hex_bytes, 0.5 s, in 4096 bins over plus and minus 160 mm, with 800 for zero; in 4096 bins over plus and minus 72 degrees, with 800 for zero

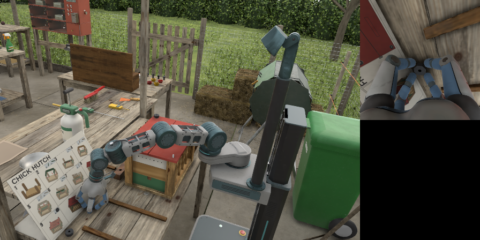R -332 928 913, -19 98 -1, 10 1 -99, 37, tips 0 -28 157, 27 0 157, 0 28 158, -27 0 157. Base. Camera 950, 4 45 89, 100 -8 0

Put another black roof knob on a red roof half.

7FC8017EC800800800F2B80093F76863080070680062370B9CE80070D800800800
